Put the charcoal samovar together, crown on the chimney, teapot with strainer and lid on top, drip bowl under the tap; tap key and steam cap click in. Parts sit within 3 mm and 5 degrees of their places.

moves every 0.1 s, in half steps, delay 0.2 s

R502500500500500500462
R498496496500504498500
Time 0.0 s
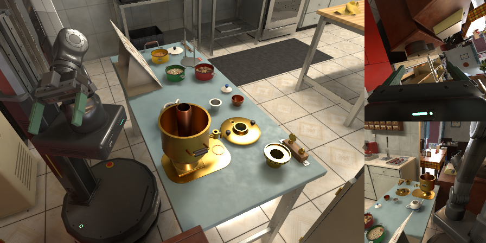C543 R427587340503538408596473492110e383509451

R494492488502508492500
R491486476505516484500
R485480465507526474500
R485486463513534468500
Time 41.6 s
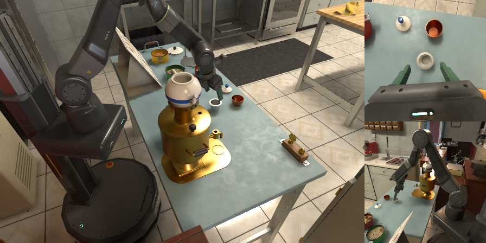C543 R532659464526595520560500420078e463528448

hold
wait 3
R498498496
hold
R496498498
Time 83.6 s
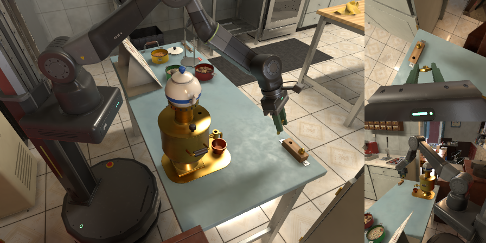C543 R584648398534589471436500423032e495537426

R430490494500562500500
R428490494500562500500
R428490496500560500500
R428488496500560500500
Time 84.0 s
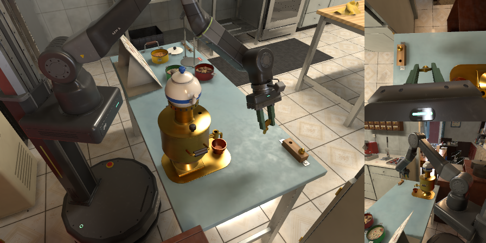C543 R568646397516589458406500465032e491531430

R428490498500560502500
R430490500500560502500
R432488500500562500500
R434484502500562500500
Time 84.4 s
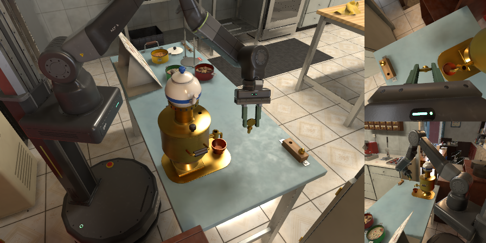C543 R554644396498589455400500504032e489529431

R436484504502560500500
R438482506502560500500
R444480508500560500500
R450480510500560502500
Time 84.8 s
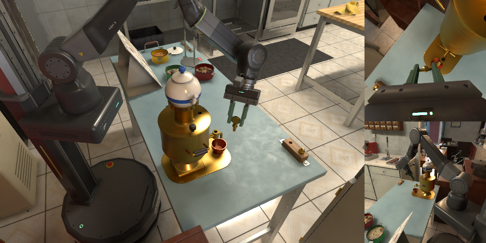C543 R540641397479589460412500548032e487525430

R454482510502560502500
R460492507502556500500
R466504503500550500500
R474512499500534500500
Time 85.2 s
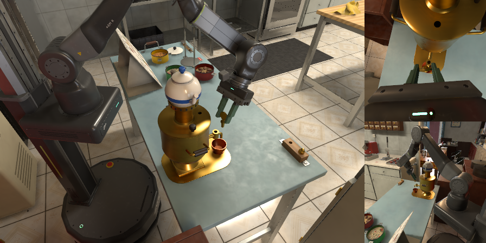C543 R530637399463589474442500581032e485522428

R482514497500516500500
R490508498
R496502500
hold
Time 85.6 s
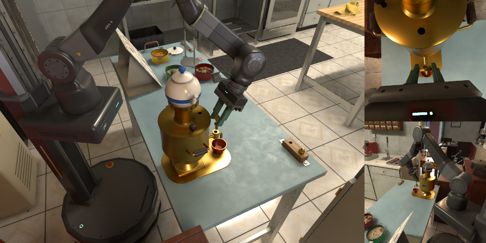C543 R525640398458589482460500592032e485522425

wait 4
R498504498
R498512498
R498518498
R496522500
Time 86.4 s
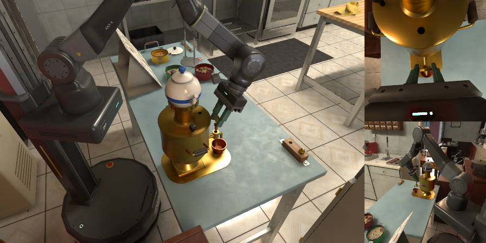C543 R525641398458589482460500592032e486523424

R496524500
R498522500
R500518500
R498516500
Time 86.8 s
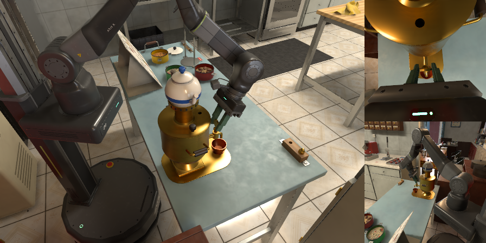C543 R525646398458589482460500592032e488526424

R498516500
R498518500
R498522500
R500524500
